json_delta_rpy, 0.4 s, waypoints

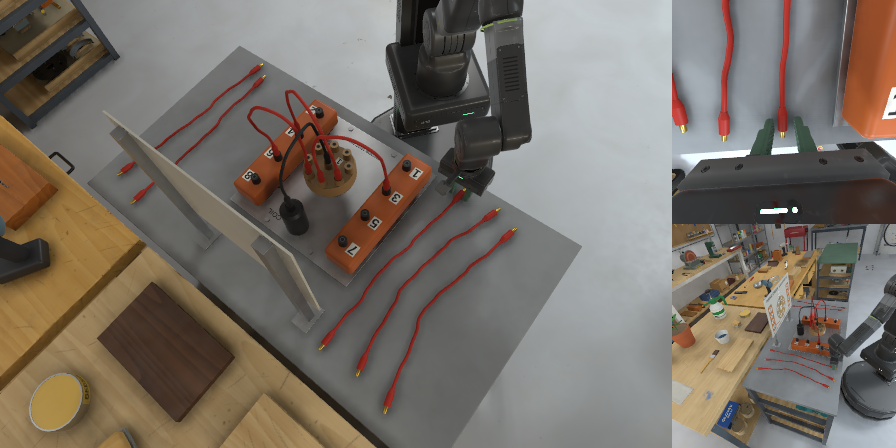R 492 -82 20, -2 2 -100, -75 -66 0, 28. Base. Camera 970 -370 981, -43 -2 -90, 17 98 -10

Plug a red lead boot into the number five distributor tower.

{"arm": {"position": {"x": 1.8, "y": -3.1, "z": -1.4}, "rotation": {"roll": 19.7, "pitch": 16.7, "yaw": 2.9}}}
